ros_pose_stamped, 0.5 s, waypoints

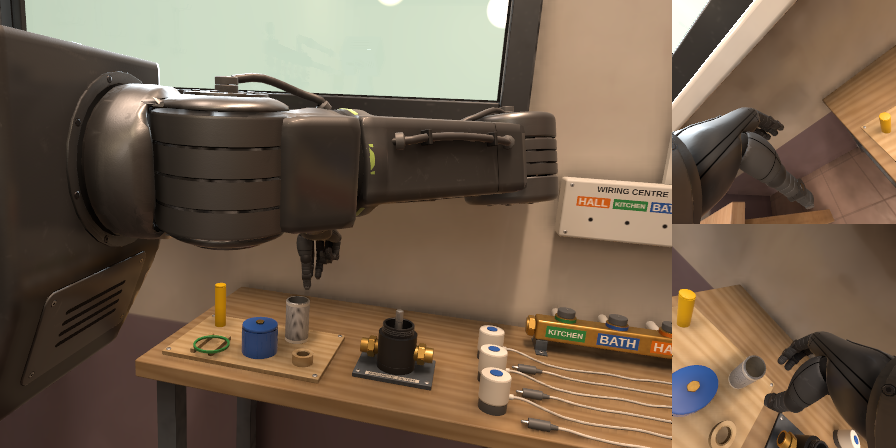R 537 -183 125, 1 -2 -100, 100 -1 1, 42, tips 12 12 105, 20 66 105, 5 66 105, -8 33 55, -18 32 49. L 544 164 259, 0 0 -100, -100 0 0, 81, tips 13 10 103, 18 -89 104, 3 -90 105, -11 -90 102, -24 -88 86. Base. Camera -262 -338 387, 97 14 -20, 15 -99 5
right_pose: {position: {x: 0.5371, y: -0.1833, z: 0.1251}, orientation: {x: 0.711, y: 0.703, z: -0.001, w: 0.010}}
right_gripper: {position: 0.0416}
right_thumb: {thumb_x: 0.0123, thumb_y: 0.0120, thumb_z: 0.1048}
right_index: {index_x: 0.0200, index_y: 0.0661, index_z: 0.1051}
right_middle: {middle_x: 0.0055, middle_y: 0.0663, middle_z: 0.1053}
right_ring: {ring_x: -0.0081, ring_y: 0.0331, ring_z: 0.0546}
right_little: {little_x: -0.0180, little_y: 0.0323, little_z: 0.0488}
left_pose: {position: {x: 0.5443, y: 0.1636, z: 0.2590}, orientation: {x: 0.708, y: -0.707, z: -0.001, w: 0.000}}
left_gripper: {position: 0.0806}
left_thumb: {thumb_x: 0.0127, thumb_y: 0.0103, thumb_z: 0.1033}
left_index: {index_x: 0.0177, index_y: -0.0891, index_z: 0.1042}
left_middle: {middle_x: 0.0033, middle_y: -0.0896, middle_z: 0.1052}
left_ring: {ring_x: -0.0105, ring_y: -0.0901, ring_z: 0.1021}
left_little: {little_x: -0.0237, little_y: -0.0879, little_z: 0.0857}
base: {forward: 0.0000, left: 0.0000, turn_left: 0.000}

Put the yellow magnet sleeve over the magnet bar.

right_pose: {position: {x: 0.5790, y: -0.0084, z: 0.1117}, orientation: {x: 0.673, y: 0.740, z: -0.002, w: 0.002}}
right_gripper: {position: 0.0418}
right_thumb: {thumb_x: 0.0124, thumb_y: 0.0121, thumb_z: 0.1048}
right_middle: {middle_x: 0.0055, middle_y: 0.0665, middle_z: 0.1053}
right_ring: {ring_x: -0.0081, ring_y: 0.0341, ring_z: 0.0556}
right_little: {little_x: -0.0181, little_y: 0.0333, little_z: 0.0501}
left_pose: {position: {x: 0.5443, y: 0.1648, z: 0.2585}, orientation: {x: 0.707, y: -0.707, z: -0.001, w: 0.001}}
base: {forward: -0.0002, left: 0.0002, turn_left: 0.000}
